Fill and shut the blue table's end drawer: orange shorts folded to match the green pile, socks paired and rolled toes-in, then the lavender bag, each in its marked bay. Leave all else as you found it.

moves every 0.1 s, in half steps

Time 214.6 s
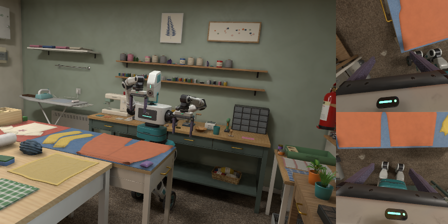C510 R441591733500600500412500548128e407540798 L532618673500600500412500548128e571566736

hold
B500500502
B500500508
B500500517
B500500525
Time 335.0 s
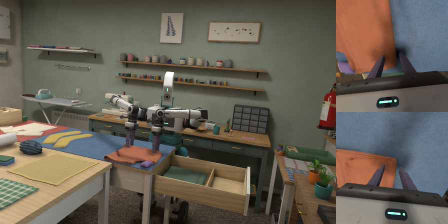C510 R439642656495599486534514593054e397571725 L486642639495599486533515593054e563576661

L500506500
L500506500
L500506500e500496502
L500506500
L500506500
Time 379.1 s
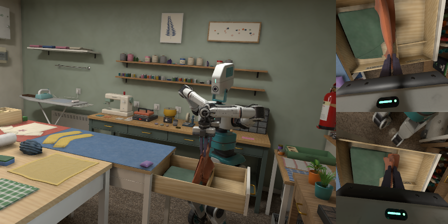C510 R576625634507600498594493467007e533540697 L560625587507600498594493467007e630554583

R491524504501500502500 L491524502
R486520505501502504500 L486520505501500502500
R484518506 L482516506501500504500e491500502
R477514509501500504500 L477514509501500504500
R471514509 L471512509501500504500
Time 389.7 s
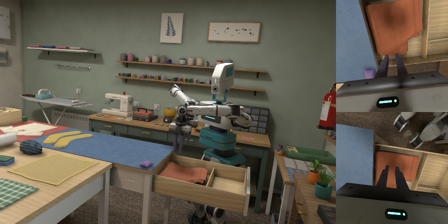C510 R538626647497600501594504467024e515540715 L521626599496600502594504467024e598555595

B499500490
B500500482
B501500476
R498502501 L498500501 B500500469
B500500463
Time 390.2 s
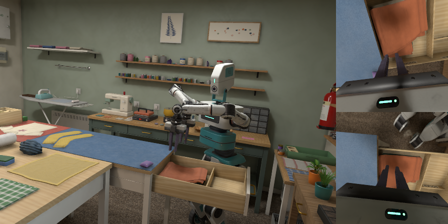C510 R533626653497600501591504460024e515540722 L513626607497600502592504460024e590555597

B500500457
B500500451
B500500445
B500500440
L498500501 B500500435
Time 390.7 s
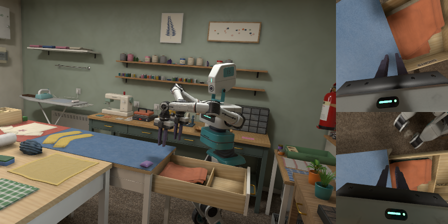C510 R523626671497600502582504442024e519541742 L494626629497600503582504443024e567555604

B500500431
B500500428
B500500425
B500500422
R500500502 B500500420
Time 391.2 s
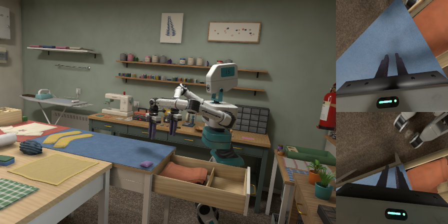C510 R515626698498600503562503422024e532541768 L475626667498600503562504422024e538555622

B500500419
B500500419
B500500419
B500500419
B500500420
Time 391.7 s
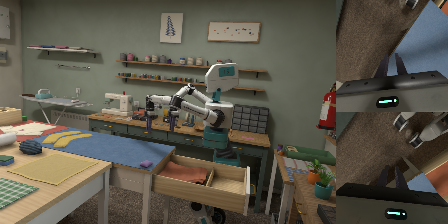C510 R516626731499600503534503406024e554541791 L468626713499600504534504406024e514555651

B500500422
B500500425
B500500428
B500500431
B500500435
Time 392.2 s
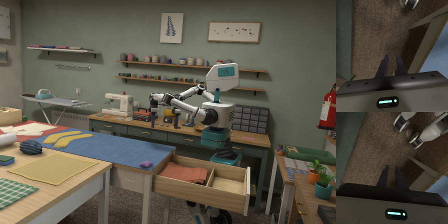C510 R525626758500600503506503400024e579541806 L475626755500600504506504400024e501555682

B500500439
R500498498 B500500445
B500500450
L500500498 B500500456
B500500462
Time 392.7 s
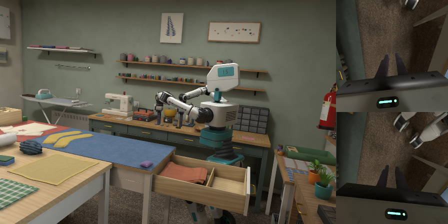C510 R537626776500600503485503401024e599540811 L487626783501600504485504401024e497555707

B500500468
R498500500 L498500500 B500500475
B500500482
R499502498 L499500498 B500500489
hold
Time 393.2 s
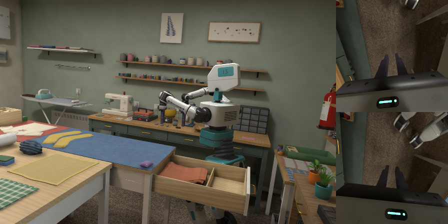C510 R543626782501600503477503403024e608541812 L494626794501600504477504403024e497555717

R500500500 B503500502
B508500505
B513500508
B518500512
B523500515
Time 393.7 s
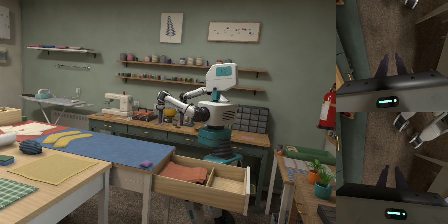C510 R538626784501600504479504402024e602540816 L488626795501600504479504402024e494555718

B528501518
B533501521
R498500500 L498500500 B538501524
L498500500 B542501527
B546501530
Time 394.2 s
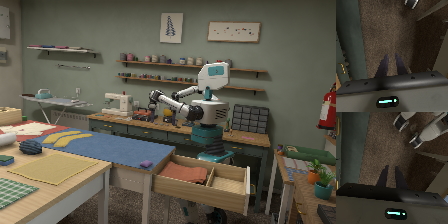C510 R518626791500600504487504401024e579540828 L468626798501600504487504401024e480555721

B550501532
B554502535
B557502537
L499502498 B560502539
B563502540
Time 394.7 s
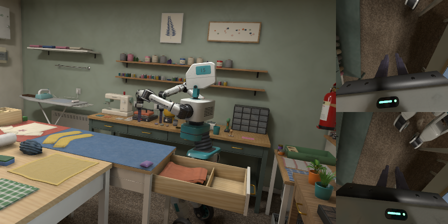C510 R486626799500600504501504400024e542540843 L436626798500600504501504400024e458555723

B565503542
B567503544
B569503545
B571503545
B572503546
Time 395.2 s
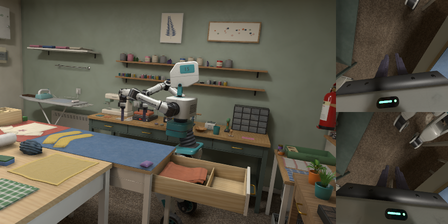C510 R450626801499600504516504401024e492540855 L400626793500600504517504401024e430555722

B572503547
B572503547
R500500498 B571503546
B571503546
B570503545
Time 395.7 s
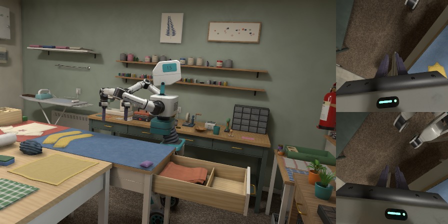C510 R402626797499600503536504407024e439541858 L355626778499600504536504407024e402555716

B569503544
B567503543
B565502542
B563502541
B560502539
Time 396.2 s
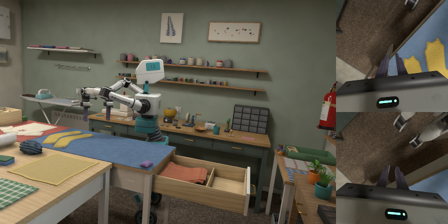C510 R364626786498600503551504414024e390541852 L321626760498600504551504414024e377555707

B557502537
B553502534
B549502532
B545501530
B542501527
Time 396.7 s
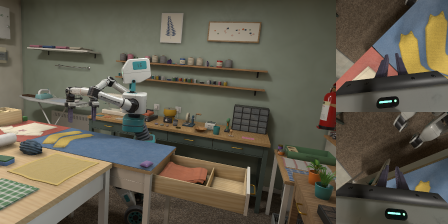C510 R336626772498600503562504421024e353541842 L296626741498600504562504422024e359555696

B537501524
L500500502 B532501521
B528500518
R500500502 B523500514
R500500502 B518500511
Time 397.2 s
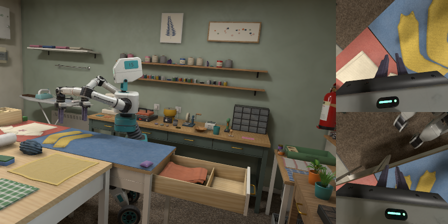C510 R319626763498600503568504426024e331541834 L282626729498600503568504427024e349555689

B512500508
B507500505
B502500503
B500500508
B500500518
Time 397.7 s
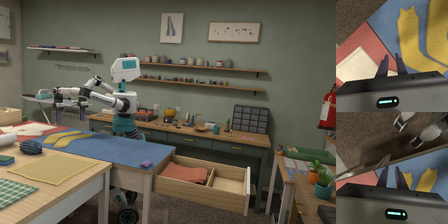C510 R317626760498600503570504428024e326541831 L281626725498600503570504428024e348555686

B500500530
L500500498 B500500541
R500500498 B500500550
L500500498 B500500558
L500500498 B500500565
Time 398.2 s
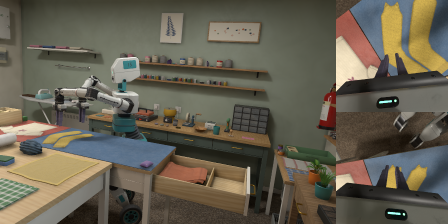C510 R321626746497600502579504439024e320541815 L291626706497600503579504439024e365555676

B500500571
B500500574
B500500576
B500500576
B500500574
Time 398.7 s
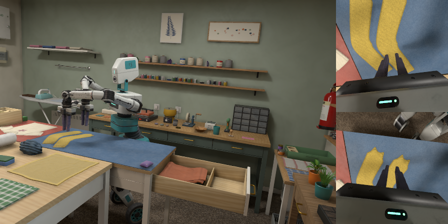C510 R337626719497600501594504466024e315541787 L321626671496600502594504467024e398555667

B500500570
B500500564
B500500557
R500500500 B500500549
B500500540
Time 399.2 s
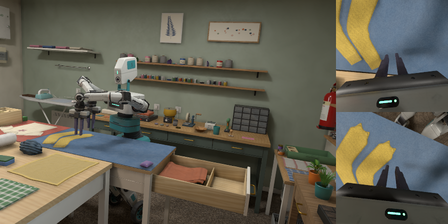C510 R355626702496600501599504490024e317541763 L350626652496600501599504490024e427555666

B500500529
L498500501 B500500518
R498500501 B500500507
L498500501
hold
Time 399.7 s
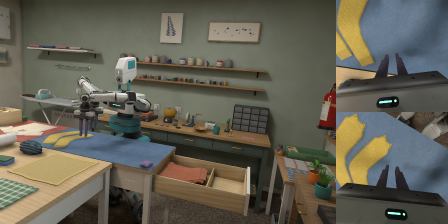C510 R360626699496600500600504496024e318541757 L358626649496600501600504496024e433555667

hold
hold
R495500503500498500527 L494500500501496502518
R492498508500494500500 L487500503501490504500
R487498511500492500500 L480500505502486507500
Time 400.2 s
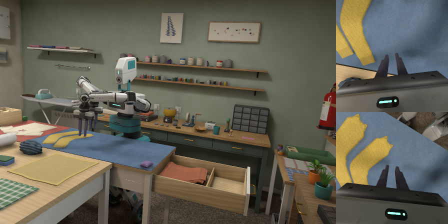C510 R359626700496600500600504499026e317540758 L356626649494600501600506501024e433555667

R483498512500490500500 L476500506503482511500
R479498517500488500500 L470502505503476513500
R476496521500486500500 L466502504505472514500
R474496522500484500500 L461502507505472514500
R474498522500484500500 L462502505504470516500
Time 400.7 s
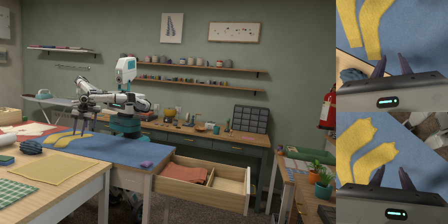C510 R352625705497600499599503512051e311540764 L347626651481598502595518526042e433557667

R474500522500484500500 L462500505504470516500e502498500
R474498520500484500500 L462500505506472516500e500496502
R474498522502484500500 L462502505504472516500
R476500523502484500500 L462502503504472516500
R476500523500484500500 L462502503504472516500
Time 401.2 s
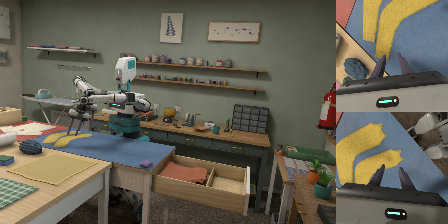C510 R346625711497600499597503526051e304542771 L337626652467595500582528550042e432557667

R473500524500486500500 L462502503504472516500
R473500524500486500500 L460502502504470516500
R476500523502484500500 L460502502507470514500
R476500523502484500500 L462502503509472513500
R475500525500484500500 L465504501512472511500e482500506
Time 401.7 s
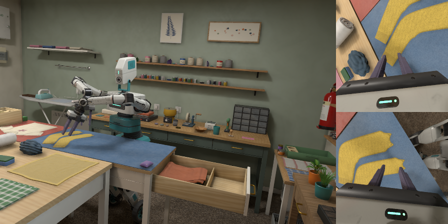C510 R338625718497600499591503541051e298543779 L325627653455589494558534574042e430558667

R473500524500484502500 L464504505514474510500
R473502524500484502500 L462504503516474508500
R475506525500486502500e485502533 L462506503518474509500
R475508525500486502500 L462504503516472508500
R475508525500484502500 L462506503516472508500
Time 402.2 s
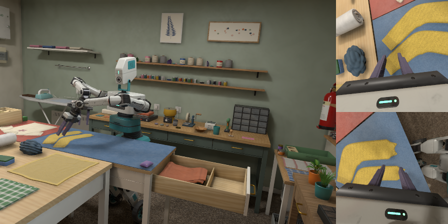C510 R331626725496600497584505555051e293545788 L315628654449586496534524591042e423560669

R475510525500484502500 L462506503516474508500
R473514524500484502500 L462506503516474508500
R475514525500484500500 L462508503516474508500
R475514527500486502500 L461508500516472508500
R475516527500486502500 L461506500516472508500e473508516
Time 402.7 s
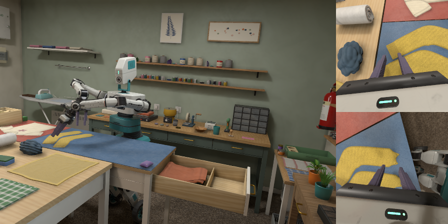C510 R324630732495600495574507567051e289549798 L304631654444583496507509599042e415565672

R475518527500484502500 L461506500516474508500e471510517
R475518525500484502500 L461506500516474510500e473510516
R480516522498486501500 L467508502515476508500e474514514
R483512518500490502500 L473506499511480505500
R486510515500492500500 L480506499507486504500
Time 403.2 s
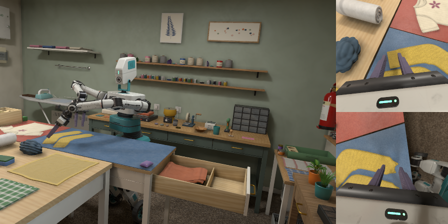C510 R318634738494600493565509576051e286554807 L295632655440580495485495599042e408568677

R491508510500494500500 L484504498505490503500
R497504505 L492502500503494503500
R500500502
hold
hold
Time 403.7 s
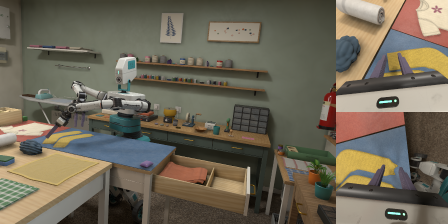C510 R317635740495600493563509577051e286555810 L293633655439579494481493598042e406569678

R500504500 L500506500
R500510500 L500512498
R500518500 L499518498
R500522500502500499500 L499520498
R500524502e500502494 L500524500
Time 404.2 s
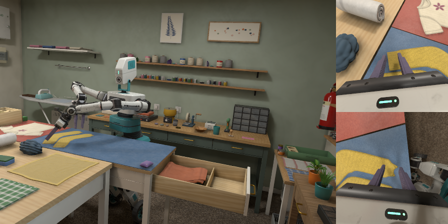C510 R317639740495600494564507577051e285557809 L293637654439579494481493598042e406572678

R500524502 L500524498
R502518500 L500518498
R500512500 L498512500
R500506500
L500502500
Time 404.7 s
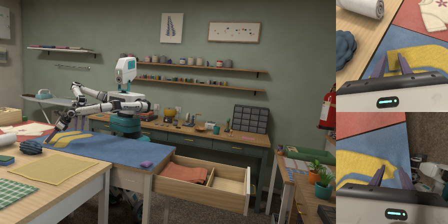C510 R317643740495600494563507577051e285557808 L293641654439579494481493598042e406575678

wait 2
L500502500
L500504500
L500506500
L500506500
L500506500
